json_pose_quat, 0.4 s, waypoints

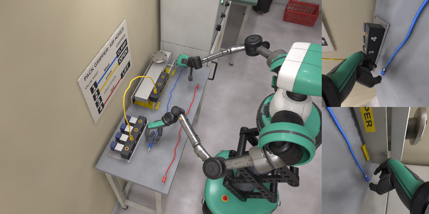R 602 -424 41, 3 -68 -73, 100 3 1, 17, tips 15 24 124, 15 70 126, 7 43 74, -10 40 66, -21 39 60. L 596 193 39, 0 68 -73, -100 1 1, 17, tips 15 -25 124, 15 -70 125, 6 -43 74, -10 -40 66, -22 -39 59. Base. Camera 324 770 1188, 21 -56 -80, -94 -34 -1
{"right": {"position": [0.602, -0.424, 0.041], "rotation": [0.263, 0.648, 0.668, -0.252], "gripper": 0.017, "thumb": [0.015, 0.024, 0.124], "index": [0.015, 0.070, 0.126], "middle": [0.007, 0.043, 0.074], "ring": [-0.010, 0.040, 0.066], "little": [-0.021, 0.039, 0.060]}, "left": {"position": [0.596, 0.193, 0.039], "rotation": [0.256, -0.654, 0.663, 0.259], "gripper": 0.017, "thumb": [0.015, -0.025, 0.124], "index": [0.015, -0.070, 0.125], "middle": [0.006, -0.043, 0.074], "ring": [-0.010, -0.040, 0.066], "little": [-0.022, -0.039, 0.059]}, "base": [0.000, 0.000, 0.000]}

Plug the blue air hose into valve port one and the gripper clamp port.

{"right": {"position": [0.602, -0.424, 0.014], "rotation": [0.262, 0.655, 0.662, -0.252], "index": [0.015, 0.069, 0.126], "middle": [0.007, 0.044, 0.074], "ring": [-0.010, 0.041, 0.065]}, "left": {"position": [0.593, 0.195, 0.013], "rotation": [0.259, -0.657, 0.660, 0.257], "index": [0.014, -0.069, 0.125], "ring": [-0.010, -0.040, 0.065], "little": [-0.021, -0.040, 0.058]}}
